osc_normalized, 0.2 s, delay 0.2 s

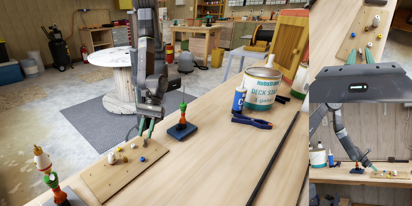R 535 -405 56, 40 -59 -70, -82 -57 1, 27. Camera 1022 -670 495, -74 48 -48, 56 82 -4

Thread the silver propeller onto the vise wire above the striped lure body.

[0.000, 0.000, 0.000, 0.000, 0.000, 0.000, 0.51]
